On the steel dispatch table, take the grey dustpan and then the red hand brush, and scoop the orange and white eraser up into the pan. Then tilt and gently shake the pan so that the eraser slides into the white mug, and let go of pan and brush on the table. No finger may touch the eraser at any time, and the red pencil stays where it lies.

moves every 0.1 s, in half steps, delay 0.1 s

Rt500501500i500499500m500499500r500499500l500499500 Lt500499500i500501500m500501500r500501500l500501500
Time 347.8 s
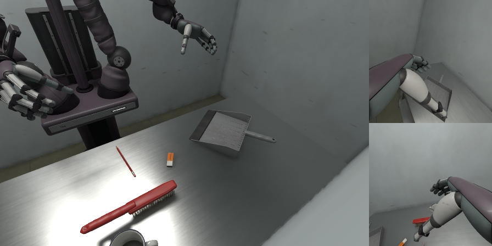C543 R426571347585553498519466408114t515476637i521609641m504609641r487610636l472611618e305523422 L519573437523557421404502473114t515524637i521391641m504391641r487390636l472389618e394520477

R510508491499498504500t500511502i500488500m500488500r500488500l501490503 L505502497501504498500t500489502i500512500m500512500r500512500l501510503
R528524479499496513500t500512502l501488502 L514508490506512490500t500488502l500512502
R536530472500496516500t500516501i500489500m500488500r500488500l500486501 L517512487507514488500t500484501i500511500m500512500r500512500l500514501
R533528477501496514500t500514500i500488500m500488500r500488500l500489500 L516510490506512490500t500486500i500512500m500512500r500512500l500511500
R521516484502498508500t500512500i500488500m500488500r500488500l500489500 L509506496505508495500t500488500i500512500m500512500r500512500l500512500
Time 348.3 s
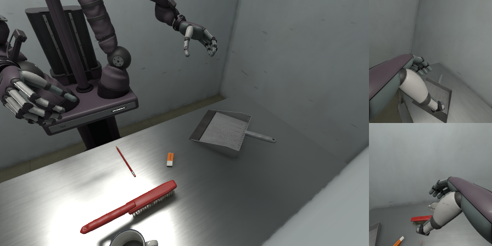C543 R430575343581559500523467408088t515492640i521595641m504595641r488596636l473595621e310521418 L521575436521558422402507479088t515508640i521405641m504405641r488404636l472405621e398519482

R512512489500498506500t500505500i500488500m500488500r500488500l500495500 L505504497503506495500t500489500i500512500m500512500r500512500l500512500
R510510489500500506500t500504500i500495500m500495500r500495500l500496500 L505504497503506495500t500496500i500511500m500511500r500510500l500504500
R512510489500500506500t500501500i500500499m500500499r500496500l500496500 L505504495503506495500t500497500i500505500m500505500r500505500l500504500
R514510490500500506500t500508500i500497499m500499499 L507504496503506495500i500503500m500503500r500503500
R514510490500498506500t500502500i500497500m500497500 L505502497503506495500t500498500
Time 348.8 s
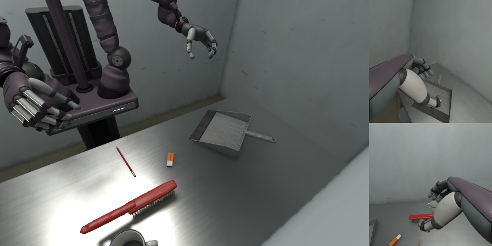C543 R433578340578563500526469408067t515502640i521583640m504584640r488582636l473585621e317519415 L523576434519560422402511484060t515496640i521421641m504421641r488420636l472418621e402518487

R512510491500498506500t500508500i500494500 L505504497t500501500
R512508489500498506500t500498500i500500501m500501501e530494495 L505502495503504497500t500495500i500504499m500503499r500501500
R512508489500498506500m500500501e533492498 L505504495503506495500t500499500i500501500m500501500
R514512488501498506500m500499500e534492498 L505504497503506495500t500494500i500503500m500502500
R514512488501498506500e534494498 L507504496503506495500t500501500i500498500m500499500
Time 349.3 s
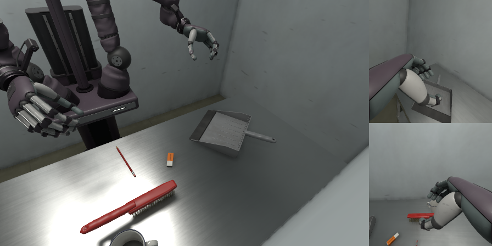C543 R436581338575566501528470409061t515505640i521580641m504581641r488581636l473584621e322518413 L524577433518561423402515489054t515493640i521424640m504423640r488422636l472419621e405518490

R514512488500498506500e534494496 L507504496503506495500m500499500
R516510488500498508500e534494496 L507504494503506495500i500498500
R516512488500498508500e534494496 L505504495503506495500
R517512487500498508500e536496495 L507504494503506495500
R517512487500498506500e536498495 L507504494503506495500
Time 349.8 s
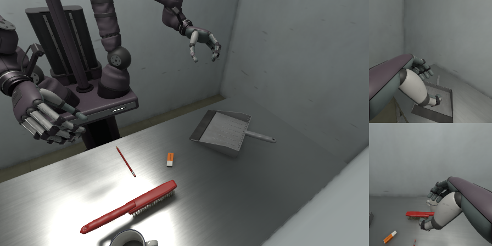C543 R439584336571570503531472409061t515504640i521580641m504580641r488581636l473584621e329517413 L525578432517562423402518493056t515493640i521422640m504423640r488422636l472419621e409518494

R516512488500500506500e536498495 L507504496505506495500
R516514488500498506500e536498495 L505504495505508495500
R516514488500498506500e538498497 L505504495503508495500
R515514486500498508500e540500496 L507504494503508495500
R529524476500498515500e576500500 L512510491506512490500
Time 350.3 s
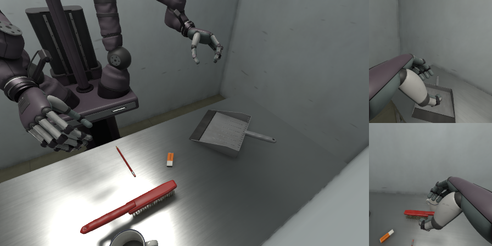C543 R443588333567574504534474410061t515504640i521580641m504580641r488581636l473584621e338516412 L527580431515564424403522499056t515493640i521422640m504423640r488422636l472419621e413518497

R550542461500494523500e628508499 L523516484511520485500
R571560445499492531500e674524494 L531522476515528478500
R583572436500490535500 L538526470517532475500
R583574436501490537500 L538526470518532475500
R577570437500492535500 L538526470518534473500
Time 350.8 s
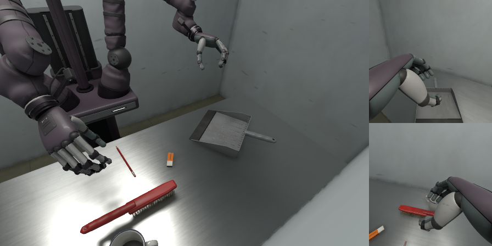C543 R455599323551586507544481412061t515504640i521580641m504580641r488581636l473584621e365520411 L533584427511569428408534519056t515493640i521422640m504423640r488422636l472419621e426518501

R570564443500492533500 L536524470518534473500
R562556452499494527500 L536526470516534473500
R554548460500494523500 L534524471517534475500
R541538465499496519500 L533524469517534475500
R529526474500496515500 L533524469518532473500
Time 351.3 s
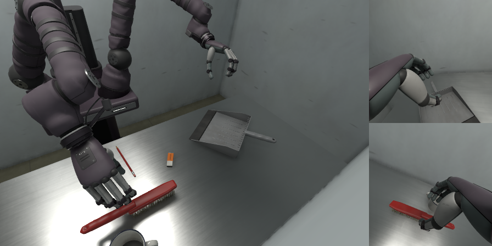C543 R469613312529595510552493415061t515504640i521580641m504580640r488581636l473584621e395536405 L541591420508577436424546546056t515493640i521422640m504423640r488422636l472419621e443520498

R515512486 L535526468518532473500
L533526469518534473500
R498498500 L533526469516534473500
L533526469516534473500
L533526469516532473500
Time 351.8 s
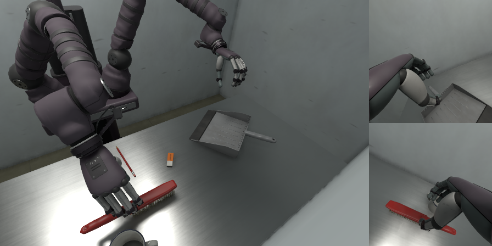C543 R472616309524597510553495415061t515504640i521580641m504580641r488581636l473584621e401543402 L550597414508583445449551569056t515493640i521422640m504423640r488422636l472419621e458523491

L533526469518532475500
L533526469518532475500
L533526469518534473500
L533526469518534473500
L533526469518534473500
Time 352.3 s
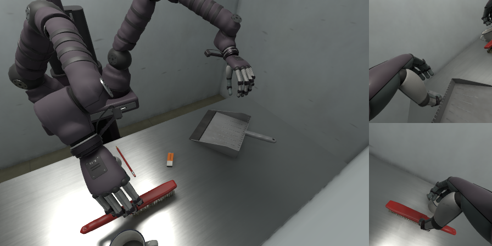C543 R472616309524596510553495415061t515504640i521580641m504580640r488581636l473584621e401543402 L558604407512588454479548585056t515493640i521422640m504423640r488422636l472419621e471529484

L533526469518532473500
L533526469518532473500
L532526469518532473500
L532526469518534475500
L532528469517534475500
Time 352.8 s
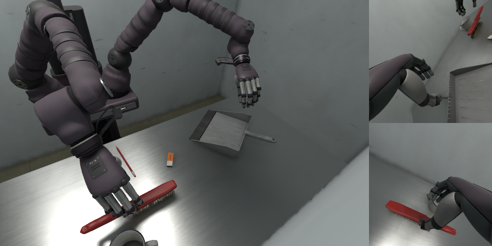C543 R472616309524596510553495415061t515504640i521580641m504580640r488581636l473584621e401543403 L566611401520591463510536593056t515493640i521422640m504423640r488422636l472419621e481536475

L532528469517534475500
L530526472517532475500
L529522474517528475500
L525520477513524478500
L520518481512522481500
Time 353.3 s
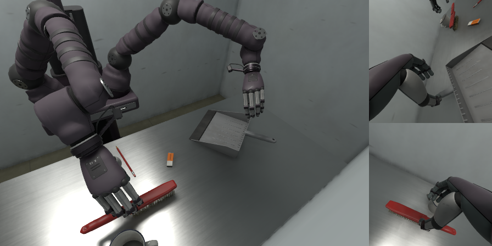C543 R472616309524596510553495415061t515504640i521580641m504580640r488581636l473584621e401542403 L573616396527591468535522591056t515493640i521422640m504423640r488422636l472419621e489545466

L515514486509518485500
L510508489508514490500
L505504495
L500500498501502498500
L498498500
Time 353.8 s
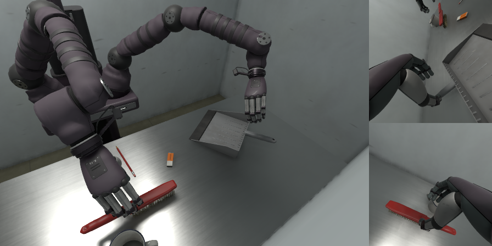C543 R472616309524596510553495415061t515504640i521580641m504580640r488581636l473584621e401542403 L577620392532590471549511587056t515493640i521422640m504423640r488422636l472419621e493551461

hold
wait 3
R494496501 L494494501
hold
hold
hold
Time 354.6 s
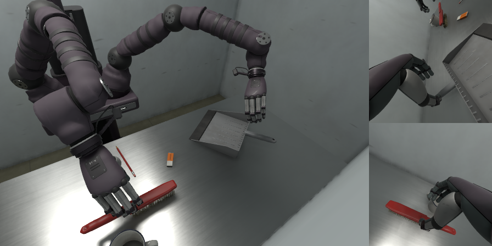C543 R471616309524596510553495415061t515504640i521580641m504580640r488581636l473584621e401542403 L577620393532590471548511587056t515493640i521422640m504423640r488422636l472419621e493551461

hold
L500520498t500497500i500501500m500501500r500502500l500502500
L502544493t500492500i500504500m500502500
L506570490500502498500t500497500i500502500m500501500
L507580488t500492499i500504499m500502499
L509578487t500504500i500499500m500501500
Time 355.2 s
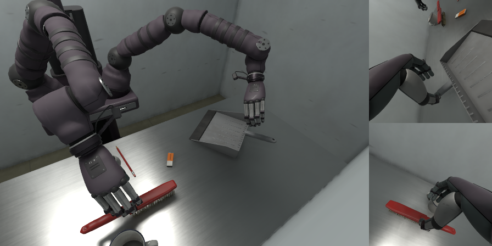C543 R471616309524596510553495415061t515504640i521580641m504580640r488581636l473584621e401542403 L578624392532590471548511587049t515488640i521425640m504424640r488423636l472421621e494553460

L507568488
L508554490m500499501
L504540493
L503522495500502500500
hold
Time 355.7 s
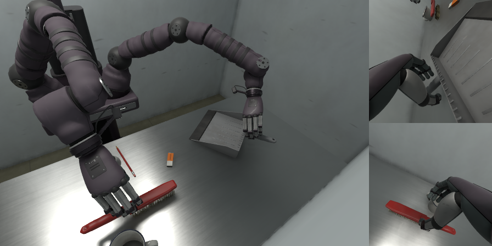C543 R471616309524596510553495415061t515504640i521580641m504580640r488581636l473584621e401542403 L580640389532590470549511586052t515491640i521424640m504425641r488424636l472421621e499562458

hold
Lt500495500i500505500m500505500r500505500l500505500
hold
Li500505500m500505500r500505500l500505500
Li500505500m500505500r500505500l500505500
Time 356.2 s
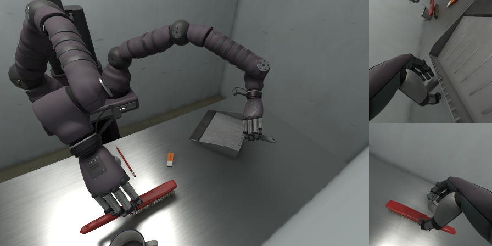C543 R471616309524596510553495415061t515504640i521580641m504580640r488581636l473584621e401542403 L581642389532590470550511586045t515488640i521428640m504428641r488428636l472425621e500563457

Lm500505500r500505500l500505500
Lt500499500i500505500m500505500r500505500l500505500
Lt500496500i500504500m500505500r500505500l500505500
Lt500495500i500504500m500505500r500505500l500505500
Lt500495500i500504500m500505500r500505500l500505500
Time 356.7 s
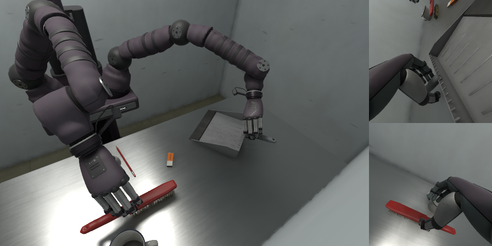C543 R471616309524596510553495415061t515504640i521580641m504580640r488581636l473584621e401542403 L581642389532590470550511586035t515485640i521435640m504436641r488435636l473432621e500563457

Lt500495500i500504500m500505500r500505500l500505500
Lt500495500i500505500m500506500r500505500l500505500
Lt500495500i500505500m500506500r500505500l500505500
Lt500495500i500505500m500506499r500505500l500505500
Lt499500500i500505500m500500499r500501500l500505500
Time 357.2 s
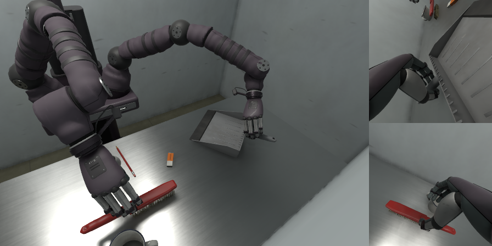C543 R471616309524596510553495415061t515504640i521580641m504580640r488581636l473584621e401542403 L581642389532590470550511586020t515478640i521442640m504443641r488443636l473441621e500563457

Lt500493498i500502499m500503498r500502499l500505500
Lt501480495i499507497m500506498r500503499
Lt503469491i499513494m500509497r500504498
Lt503466489i499516493m500510496r501505498
Li499517493m501511495l500501500
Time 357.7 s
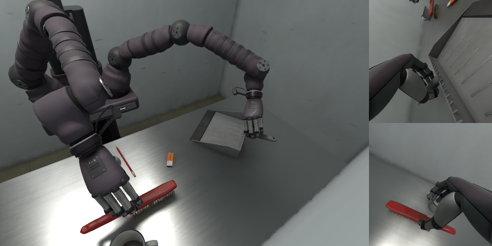C543 R471616309524596510553495415061t515504640i521580641m504580640r488581636l473584621e401542403 L581642389532590470550511586016t515476640i521445640m504445641r487444636l473447621e500563457

hold
L496498501500498500500
L497498503501494506500
L497496505506488515500
L498496507508482523500
L498496509512478530500
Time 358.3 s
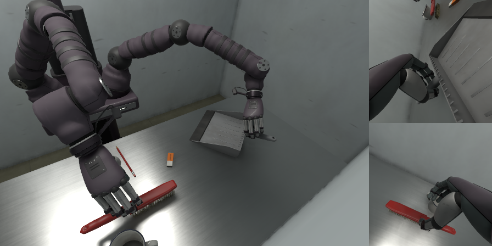C543 R471616309524596510553495415061t515504640i521580641m504580640r488581636l473584621e401542403 L581642389530591472547511588016t515476640i522445641m505445641r488444636l473448621e500563457

L497496513512474532500
L497496513513472536500
L498496515511472536500
L498496515507472537500
L496498516507472537500t505467488
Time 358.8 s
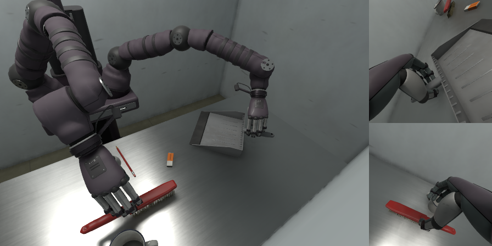C543 R471616309524596510553495415061t515504640i521580641m504580640r488581636l473584621e401542403 L580642392511598484528512595016t514476640i522445641m505445641r488444636l473448621e501568453

L494498516505472538500
L494496516505472538500
L492496516501472539500i497518491
L490496519501472539500
L488498519499472539500
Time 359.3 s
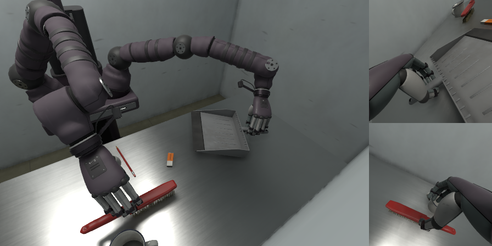C543 R471616309524596510553495415061t515504640i521580641m504580640r488581636l473584621e401542403 L578642395489599488506512599016t516475640i522444641m505445641r488445636l473450620e504576452

L488498519497474538500l500501499
L488500519497474538500
L487500522495474538500
L484500520493472539500
L485500522491472537500t501468489i499520490m500510496r500502500l500500501
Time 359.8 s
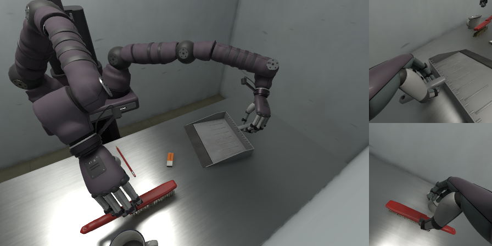C543 R471616309524596510553495415061t515504640i521580641m504580641r488581636l473584621e401542403 L575642399465592483483512598015t518475639i520443641m505446641r488447635l473449620e507582455

L483500523491472537500
L483500521488472536500
L481500521488474534500
L480502519487474532500t501468489r500503499
L480500519487476530500
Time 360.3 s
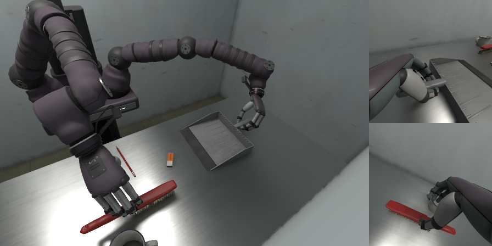C543 R471616309524596510553495415061t515504640i521580641m504580641r488581636l473584621e401542403 L571642403445576465458510590016t516475639i520444641m504445641r488449635l473449621e508580463

L483500515488480526500
L484500512491484521500t501476493i499515494m500509497
Lt501492498i500505498m500503499
L493498504498496507500t501501500i500499500m500499500r500498500l500499500
Lt501503500i500497500m500497500r500496500l500496500
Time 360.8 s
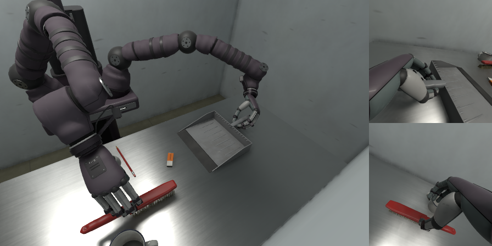C543 R471616309524596510553495415061t515504640i521580641m504580640r488581636l473584621e401542403 L568642405438562452444508582017t515475640i521444641m504444642r488451634l473449621e507576470

Lt501504500i500495500m500495500r500494500l500494500
Lt500514499i500485499m500486499r500484501l500479500
Lt499514500i500485500m500486499r500478501
Lt499509500m500489499r500483501
Li500497500r500491500l500492500
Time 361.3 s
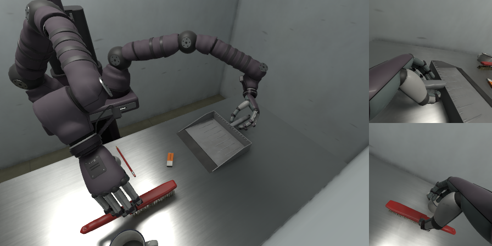C543 R471616309524596510553495415061t515504640i521580641m504580641r488581636l473584621e401542403 L568642405438561451443508582044t516489639i521429641m504430641r488434635l472430621e508577470

Lr500497500l500495500
hold
hold
L491492498
L485488498
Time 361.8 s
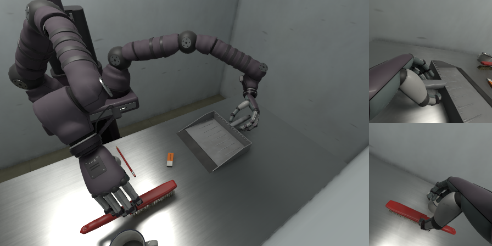C543 R471616309524596510553495415061t515504640i521580641m504580640r488581636l473584621e401542403 L568642405438561452444508582050t515491640i521426641m504426640r488425636l472422621e508577470

L485486498
hold
hold
hold
L491500498498494500500t500497500i500503500m500503500r500503500l500503500
L484502496498490500500t500493500i500504499m500502500
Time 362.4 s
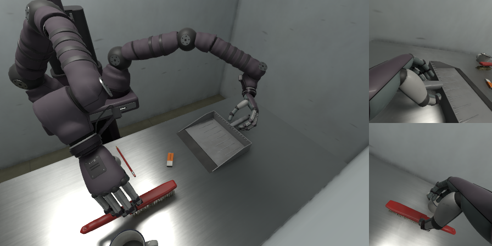C543 R471616309524596510553495415061t515504640i521580641m504580640r488581636l473584621e401542403 L566641405438561452444508582050t515491640i521426641m504426640r488425636l472422621e507574470

L480504495500486500500t500497500i500502500m500502500
L481504497500488500500t500494499i500504499m500502499
Lt500501500i500499500m500501500
hold
Lt500504501
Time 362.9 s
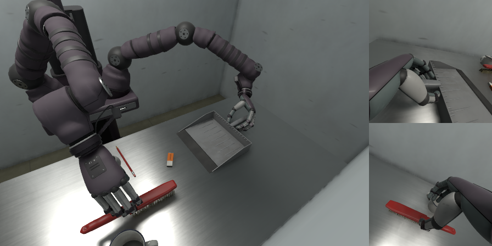C543 R471616309524596510553495415061t515504640i521580641m504580640r488581636l473584621e401542403 L564642403441561446437508577040t515484639i521431640m504429640r488428635l472425621e505568473

Lt500496500i500504500m500505500r500504500l500505500
hold
Li500504500m500505500r500504500l500505500
Lt500496500i500504500m500505500r500504500l500505500
Lt500496500i500504500m500505500r500504500l500505500
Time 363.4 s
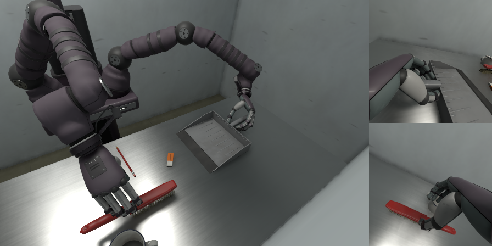C543 R471616309524596510553495415061t515504640i521580641m504580641r488581636l473584621e401542403 L563642403441561446437508577035t515483639i521432640m504433640r488431635l472430621e505568473

Li500504500m500505500r500504500l500506500
Lt500496500i500504500m500505500r500504500l500506500
Lt500496500i500504500m500505500r500504500l500506500
Lt500496500i500504500m500505500r500504500l500506500
Lt500499500i500504500m500499500r500504500l500506500
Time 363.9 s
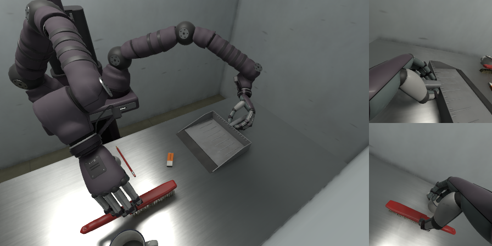C543 R471616309524596510553495415061t515504640i521580641m504580640r488581636l473584621e401542403 L563642403441561446437508577023t515478639i521439640m504441641r488438635l472439621e505568473

Lt500501500i500504501r500504500l500506500
Li500501501r500504500l500506500
Lt501487497i500505497m500505498r500505500l500499500
Lt502474493i499510495m500509497
Lt503467489i499515493m500510497
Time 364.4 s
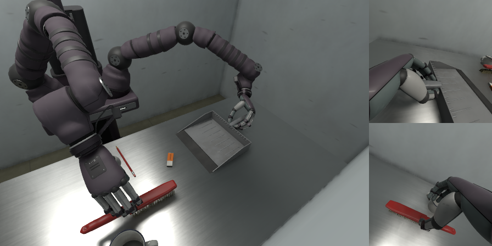C543 R471616309524596510553495415061t515504640i521580641m504580641r488581636l473584621e401542403 L563642403441561446437508577021t515478640i521442641m504441641r488444635l472448621e505568473

Lt503470489i499516493m501510496
L496494501t503470489i499518492m501512495r500501500l500502499
L496486501
L498472500l500503499
L498458500
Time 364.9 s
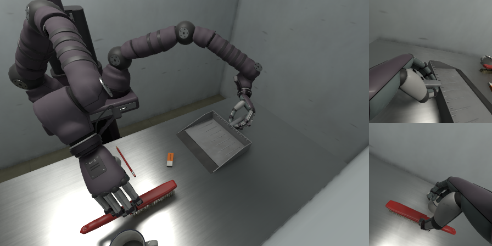C543 R471616309524596510553495415061t515504640i521580641m504580641r488581636l473584621e401542403 L563641404442561446437508577016t515473639i521442640m504442641r488448635l472446620e504568473

L498448500
L496446501
L496452501
L496468501
L498482500499500502500
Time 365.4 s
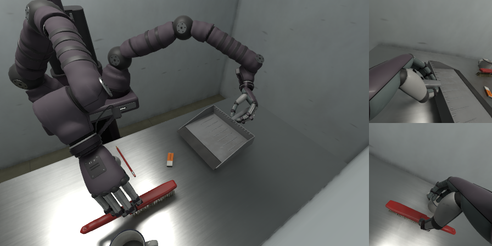C543 R471616309524596510553495415061t515504640i521580641m504580640r488581636l473584621e401542403 L563632404442561447437508577016t515473639i521442640m504442640r488448635l472448620e502563473

hold
hold
hold
R499522504t500505500i500495500m500495500r500495500l500495500e513512503 L491490480500510500500
R502546508e524522504 L485484458500522498500
R505574511r500496500e532532504 L480478435499534496500
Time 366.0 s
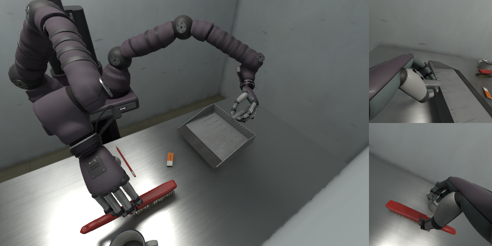C543 R471616309524596510553495415059t515505640i521579641m504579641r488580636l473582621e401542403 L563630403441561447438508578016t515473639i521442640m504442640r488448635l472448620e502562473

R507582511i500498499 L478478429501538496500
R507580511500502498500t500508500i500494499m500498500r500499500 L476476430501538496500
R505572511t500499500i500498500m500499500e527532500 L478476435501536496500
R504558509t500506499i500496499m500497499 L481480447500530498500
R504542507t500496500i500503500m500501500 L483484457500524498500
